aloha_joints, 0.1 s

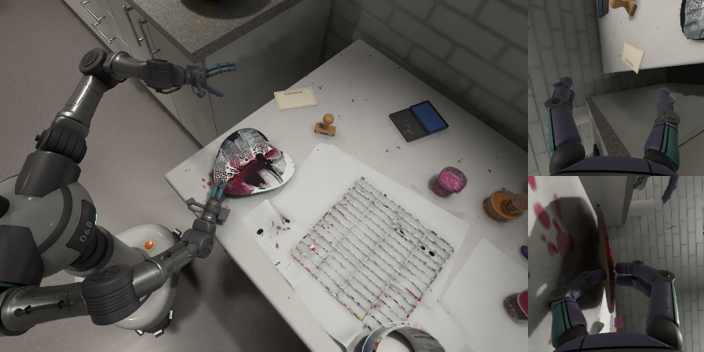R joints 106 -5 39 75 -74 46 17, 418 153 48, 29 95 4, -1 -4 100, 8, tips 0 -14 85, 8 5 84, -8 5 85. L joints 135 84 67 112 52 65 -126, 403 396 162, 85 33 -41, -38 -14 -91, 83, tips 0 50 96, 8 -50 96, -8 -50 97. Torso joints 98. Camera 527 -203 793, -1 46 -89, 100 5 2
[2.349, 1.459, 1.173, 1.952, 0.903, 1.132, -2.202, 1.00, 0.000, 0.050, 0.096, 0.008, -0.050, 0.096, -0.008, -0.050, 0.097, 1.851, -0.089, 0.677, 1.300, -1.290, 0.805, 0.293, 0.09, 0.000, -0.014, 0.085, 0.008, 0.005, 0.084, -0.008, 0.005, 0.085, 0.098]

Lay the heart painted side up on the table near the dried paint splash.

[2.348, 1.458, 1.173, 1.951, 0.903, 1.132, -2.202, 1.00, 0.000, 0.050, 0.095, 0.008, -0.050, 0.097, -0.008, -0.050, 0.097, 1.851, -0.090, 0.677, 1.299, -1.291, 0.804, 0.294, 0.35, 0.000, -0.025, 0.082, 0.008, 0.018, 0.084, -0.008, 0.019, 0.085, 0.098]
